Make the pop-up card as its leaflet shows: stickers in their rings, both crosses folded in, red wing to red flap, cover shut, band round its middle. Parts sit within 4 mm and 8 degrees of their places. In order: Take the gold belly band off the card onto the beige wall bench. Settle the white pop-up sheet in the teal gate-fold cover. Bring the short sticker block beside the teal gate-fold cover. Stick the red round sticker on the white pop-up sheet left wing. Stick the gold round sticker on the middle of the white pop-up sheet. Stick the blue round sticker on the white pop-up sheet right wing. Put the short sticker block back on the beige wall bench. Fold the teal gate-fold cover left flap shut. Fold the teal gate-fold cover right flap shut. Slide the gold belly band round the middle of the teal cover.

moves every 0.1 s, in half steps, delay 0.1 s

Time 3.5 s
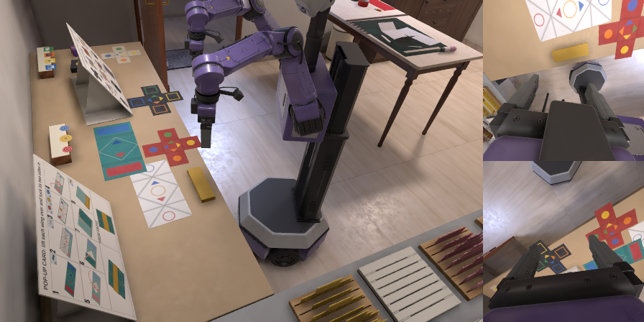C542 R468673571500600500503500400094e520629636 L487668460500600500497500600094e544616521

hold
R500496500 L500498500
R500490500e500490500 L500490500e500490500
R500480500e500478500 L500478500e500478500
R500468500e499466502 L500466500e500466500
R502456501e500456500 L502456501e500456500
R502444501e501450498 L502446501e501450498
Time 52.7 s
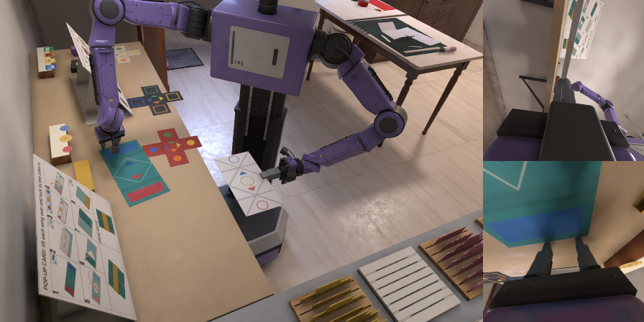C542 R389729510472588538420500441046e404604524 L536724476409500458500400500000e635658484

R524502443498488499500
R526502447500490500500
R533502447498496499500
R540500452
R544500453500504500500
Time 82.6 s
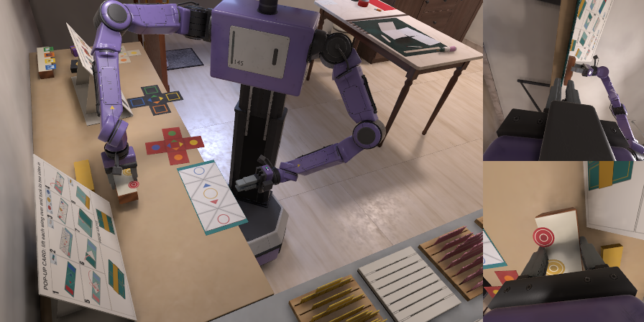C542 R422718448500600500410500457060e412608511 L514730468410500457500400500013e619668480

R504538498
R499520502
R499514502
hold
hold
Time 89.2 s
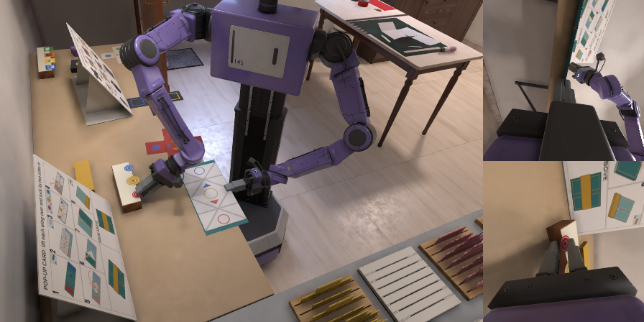C542 R433719444426557465448418475020e434620492 L504730464410500457500400500001e611670477

R498480499
R500478500
R500484500
hold
hold
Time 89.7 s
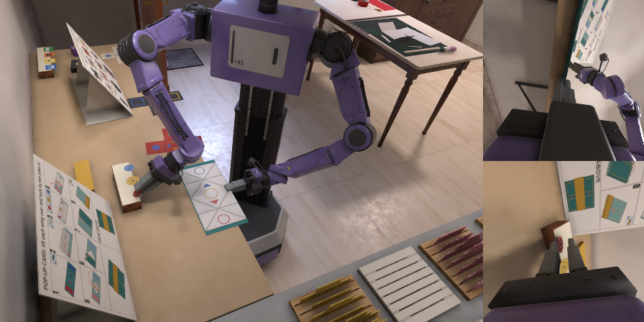C542 R433716443426557465448418475020e433617493 L504730464410500457500400500001e611670477

hold
R500500500500500500480
hold
hold
hold
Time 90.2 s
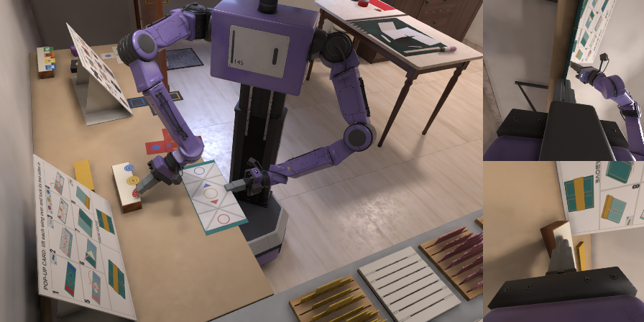C542 R433716443426557465448418475000e433617493 L504730464410500457500400500001e611670477

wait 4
R497490500
R494480498
R492466497
R494458498
R498446499
R506444499
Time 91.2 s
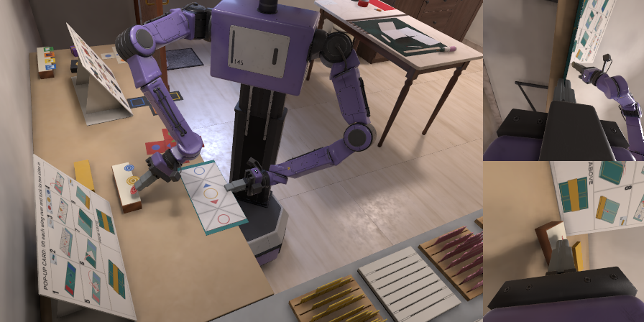C542 R432710443426557465448418475000e431612494 L504730464410500457500400500001e611670477

R539464491503500492500
R578492485507500483500
R616518476513500472500
R639530472517500466500
R651532469517500463500
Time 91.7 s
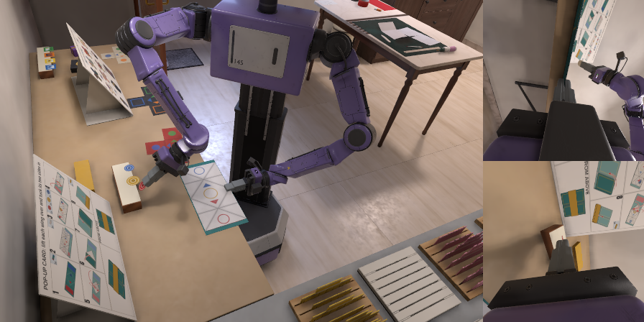C542 R445706440432566468440425472000e435612492 L504730464410500457500400500001e611670477

R656532469517500463500
R656530469516500465500
R656532469515500466500
R656532469515498466500
R652532471515498466500
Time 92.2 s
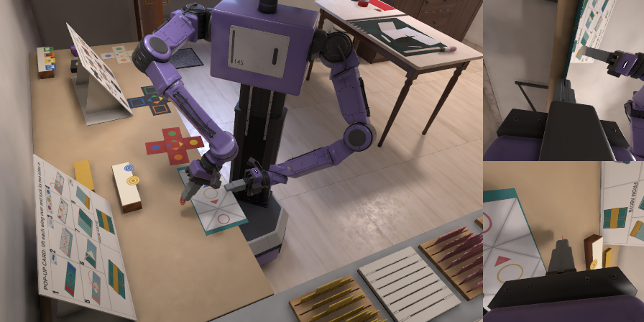C542 R478713434452585478423447464000e449623486 L504730464410500457500400500001e611670477

R632536475512498469500
R606536480510500475500
R564528487506500485500
hold
hold
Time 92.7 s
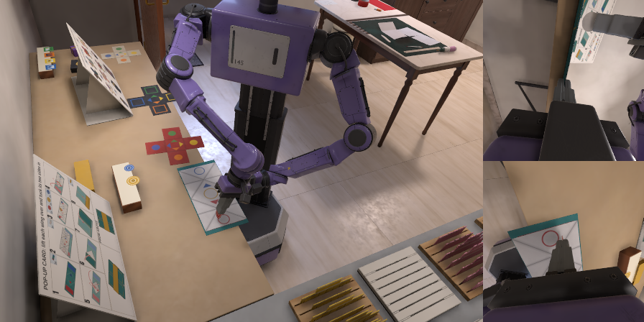C542 R502720429468594486415465460000e462632485 L504730464410500457500400500001e611670477

hold
hold
R500500500
hold
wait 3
R500512500
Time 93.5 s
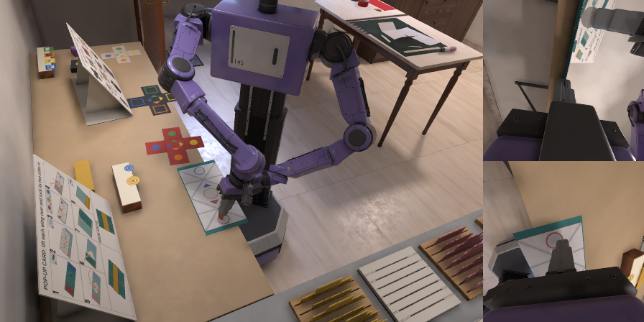C542 R502720429469594485415465460000e461632485 L504730464410500457500400500001e611670477

R501520498
R501520498
R500510500500500500521
hold
hold
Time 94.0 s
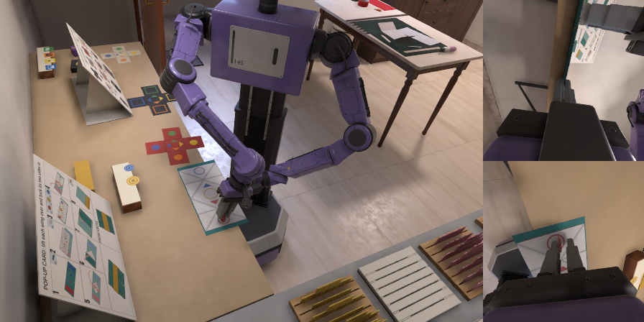C542 R503723429469594485415465460021e463634486 L504730464410500457500400500001e611670477

hold
R500502500500500497500
R504508501504500488500
R508514503510500475500
R509518504515500469500
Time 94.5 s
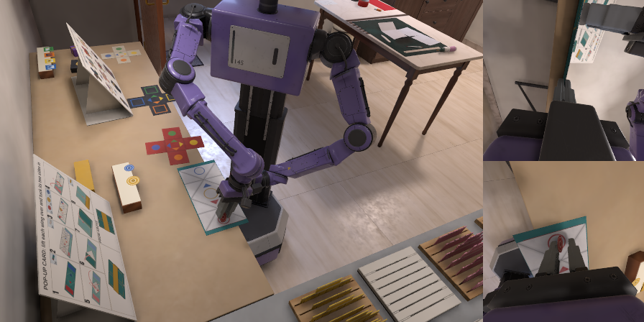C542 R503724429474596487413471459021e460635486 L504730464410500457500400500001e611670477

R509520504517500466500
R509520504516500465500
R508518503515500466500
R506514502510500475500
hold
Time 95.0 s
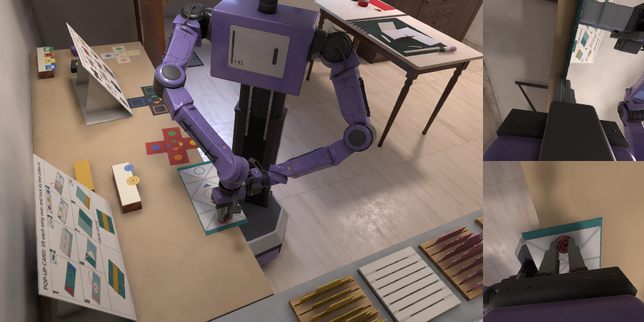C542 R505729430498600499410498457021e455641488 L504730464410500457500400500001e611670477

hold
hold
hold
hold
hold
hold
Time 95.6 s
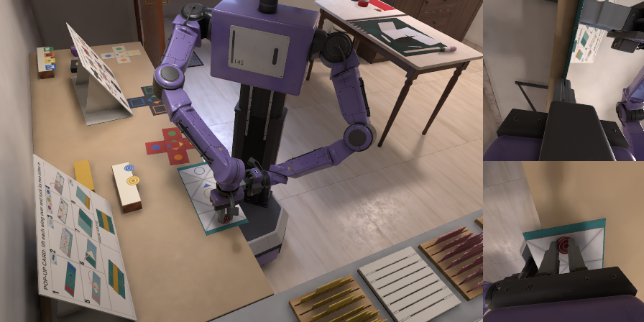C542 R505729430500600500410500457021e454641489 L504730464410500457500400500001e611670477

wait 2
R497492500495500511500
R494486498489500522500
R492480497484500533500
R491478496484500535500
R491478496483500537500
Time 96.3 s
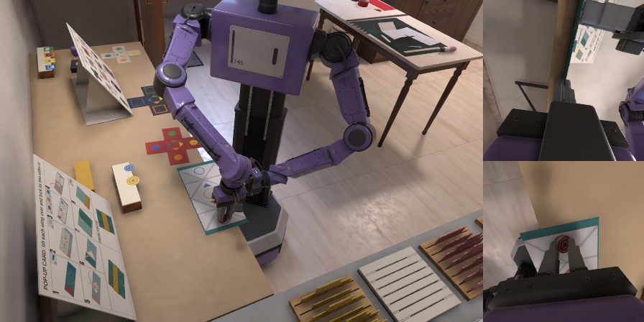C542 R504726429482598491411480458021e457637487 L504730464410500457500400500001e611670477

R489478495485500534500
R491484496490500525500
hold
hold
R500500500500500500479
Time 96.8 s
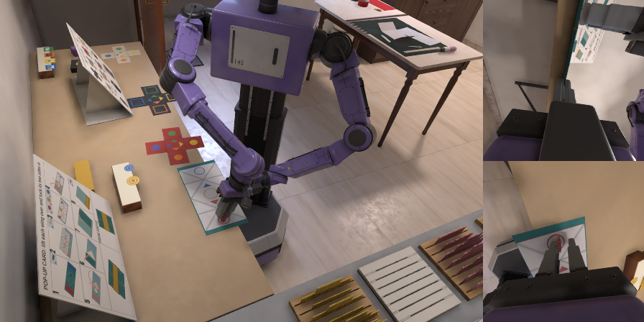C542 R502723429469594485415466460021e462634485 L504730464410500457500400500001e611670477

hold
hold
hold
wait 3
R499494502
R500488503
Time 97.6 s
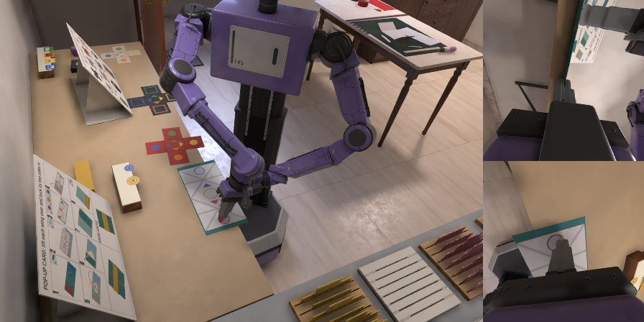C542 R502723429469594485415466460000e462634485 L504730464410500457500400500001e611670477

R500494503
R501504506
R501510506
R500506503500500500521
hold
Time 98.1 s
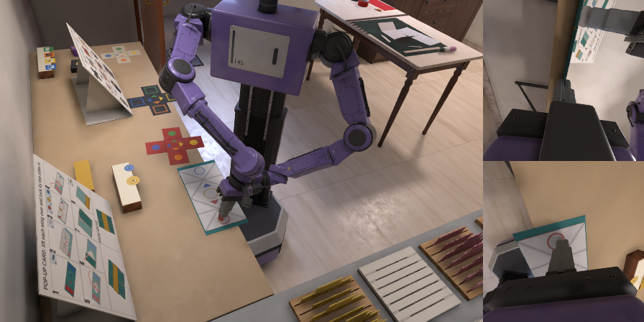C542 R503723430469594485415466460014e462633486 L504730464410500457500400500001e611670477

R500500500
hold
R500502500501500498500
R503508502505500489500
R508514503511500478500
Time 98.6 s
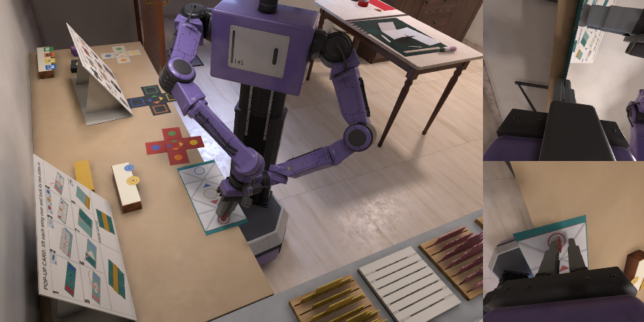C542 R503724430471595486415468459021e461634486 L504730464410500457500400500001e611670477

R509518504513500468500
R509520504516500465500
R509520504516500465500
R508518503515500466500
R506514502510500475500
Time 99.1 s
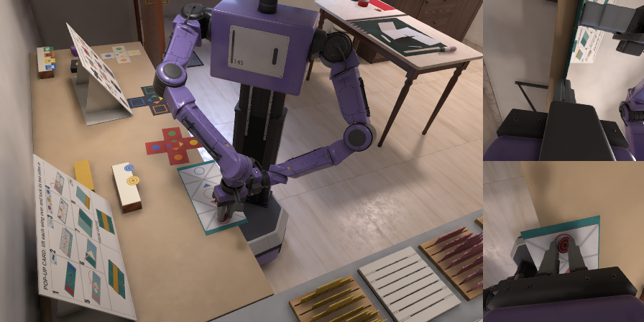C542 R505728431497600498410496457021e455639488 L504730464410500457500400500001e611670477

hold
hold
hold
hold
hold
hold
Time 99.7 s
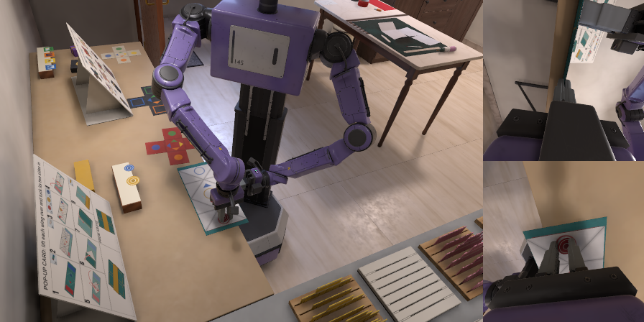C542 R505729431500600500410500457021e454641489 L504730464410500457500400500001e611670477

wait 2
R500502500
R500504500
R502508501
R500510500
R499510502
R499510502
